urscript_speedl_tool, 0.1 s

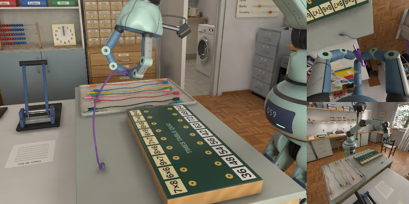R -51 148 521, -23 97 -13, -47 -22 -86, 14, tips 0 -15 132, 14 9 132, -12 6 132. Base. Camera 436, 0 37 93, 100 0 0

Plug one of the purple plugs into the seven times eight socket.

speedl(in_tool([0.046, -0.068, 0.282, 0.41, 0.23, -0.01]), a=5)
rq_move(255)
set_thumb([0.000, 0.000, 0.000])
set_index([0.000, 0.000, 0.000])
set_middle([0.000, 0.000, 0.000])
set_base([0.000, 0.000, 0.00])
